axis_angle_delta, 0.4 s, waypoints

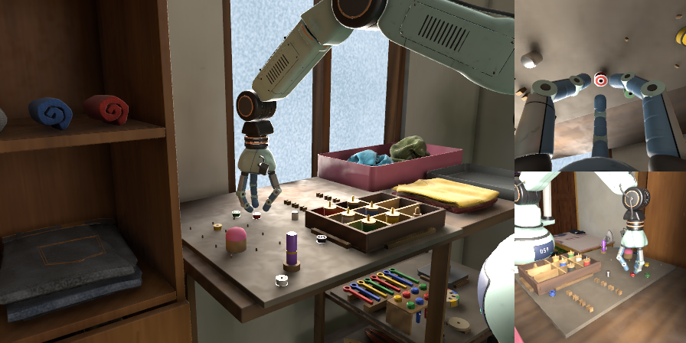R 593 -75 47, 1 0 -100, 96 28 1, 28, tips 0 -23 146, 19 11 146, -19 11 146. Base. Camera 1 731 366, 57 -79 -23, -81 -59 -2

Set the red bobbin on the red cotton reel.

position: 0.1 0.0 -2.0; gripper: 3.2; thumb: 0.0 0.0 0.0; index: 0.1 0.1 0.2; middle: -0.3 0.2 0.1
base: 0.0 0.0 0.0
